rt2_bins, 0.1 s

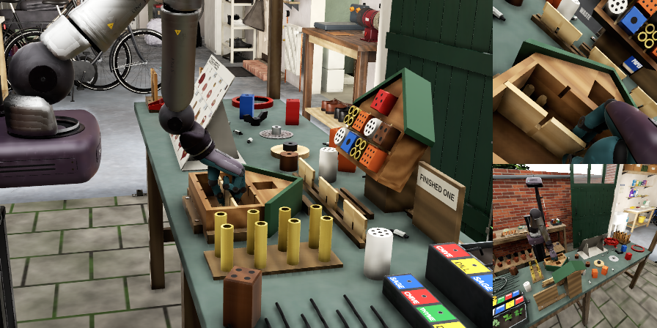R 431 119 37, 0 -2 -100, 100 6 0, 0, tips 16 39 124, 23 55 125, 7 54 125, -9 41 57, -20 38 54. Base. Camera 158 -1192 561, 23 92 -31, 97 -23 2

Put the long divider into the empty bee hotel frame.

0 128 128 130 128 128 128 255 127 120 131 129 132 130 128 132 130 128 128 128 128 128 128 128 128 128
